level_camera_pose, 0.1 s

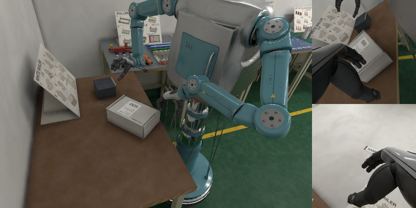R -172 562 954, -47 42 -77, -21 -91 -36, 70, tips 15 4 124, 21 89 125, 4 89 125. L 105 601 714, 0 100 0, 86 0 -52, 70, tips 15 -4 125, 21 -89 125, 4 -89 125. Base. Camera 766, 4 62 78, 100 -7 0
R457640488453542423479409464070t500500500i500500500m500500500 L526650428500600500586500448070t500500500i500500500m500500500 B500500500

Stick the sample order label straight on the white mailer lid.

done
